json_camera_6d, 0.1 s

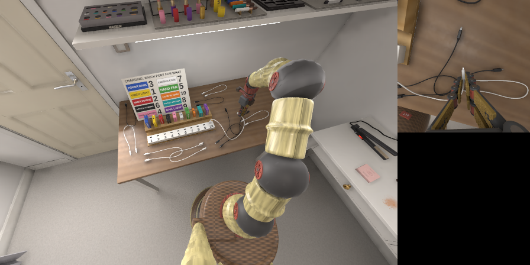R 300 -134 947, 1 52 86, 79 -53 31, 6. Base. Camera 828, 0 -51 -86
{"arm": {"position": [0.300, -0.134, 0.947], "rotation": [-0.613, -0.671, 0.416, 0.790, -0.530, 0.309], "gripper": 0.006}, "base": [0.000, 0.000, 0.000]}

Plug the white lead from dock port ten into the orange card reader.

{"arm": {"position": [0.265, -0.131, 0.927], "rotation": [-0.781, -0.496, 0.379, 0.621, -0.674, 0.400], "gripper": 0.000}, "base": [0.000, 0.000, 0.000]}
